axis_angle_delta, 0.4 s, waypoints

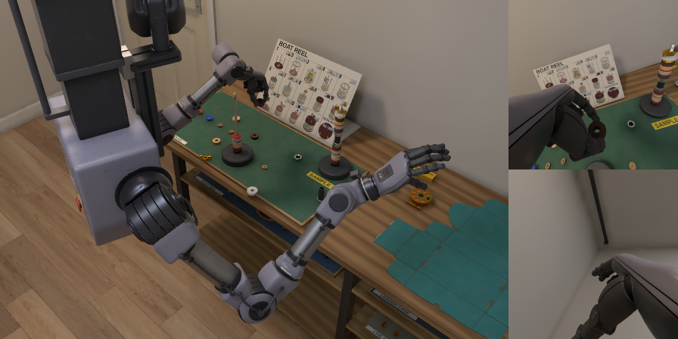R 685 -318 495, 92 -36 -18, 16 -9 98, 96, tips 15 -12 123, 26 105 124, 5 106 125, -16 106 122, -40 102 103. L 600 425 271, 7 -30 -95, -88 -46 8, 14, tips 15 -26 124, 22 -65 125, 5 -44 65, -12 -43 58, -28 -39 52. Base. Camera -125 -1034 1369, 33 68 -66, 90 -44 -1

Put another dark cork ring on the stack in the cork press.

right position: 0.0 0.0 0.0; rotation: 0.14 0.31 -0.94 0.1; index: 0.0 0.0 0.0; ring: 0.0 0.0 0.0
left position: -3.2 7.1 5.0; rotation: -0.42 -0.22 -0.88 16.8; gripper: 0.0; thumb: 0.2 -1.4 -0.4; index: -0.1 1.3 -0.4; middle: 0.0 -0.1 -0.1; ring: 0.0 0.0 -0.1; little: 0.0 -0.1 -0.1
base: 0.0 0.0 0.0
